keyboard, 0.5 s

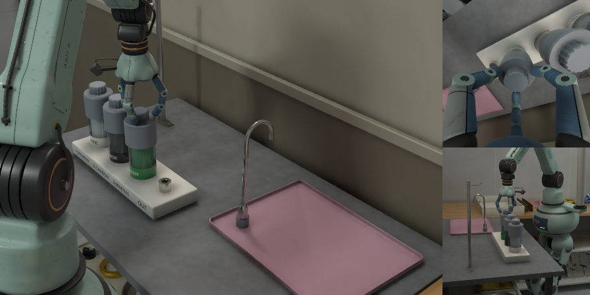R -188 620 1279, 1 100 -1, 27 1 96, 56, tips 0 -36 146, 31 18 146, -31 18 147. Base. Camera 1647, 0 49 87, 100 0 0

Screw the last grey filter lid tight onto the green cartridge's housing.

> q52 x9 thumb 0 4 0 index -4 -2 0 middle 5 -3 0
